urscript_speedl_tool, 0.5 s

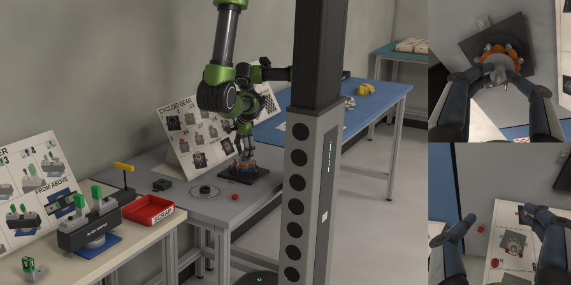R 140 723 2223, -1 100 0, -32 0 -95, 81, tips 0 -50 145, 12 49 147, -12 48 147. L 116 772 1963, 3 100 -3, -48 4 88, 17, tips 0 17 145, 12 -17 146, -12 -17 146. Base. Camera 856, 0 35 94, 100 0 0

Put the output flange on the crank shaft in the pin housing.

speedl(in_tool([0.000, 0.000, 0.000, 0.00, 0.00, 0.00]), a=5) # right
rq_move(91) # right
set_thumb([0.000, 0.000, 0.000]) # right
set_index([0.000, 0.000, 0.000]) # right
set_middle([0.000, 0.000, 0.000]) # right
speedl(in_tool([-0.001, 0.000, 0.002, 0.00, 0.00, 0.00]), a=5) # left
rq_move(208) # left
set_thumb([0.000, 0.026, 0.008]) # left
set_index([0.000, -0.025, 0.006]) # left
set_middle([0.000, -0.027, 0.008]) # left
set_base([0.000, 0.000, 0.000])
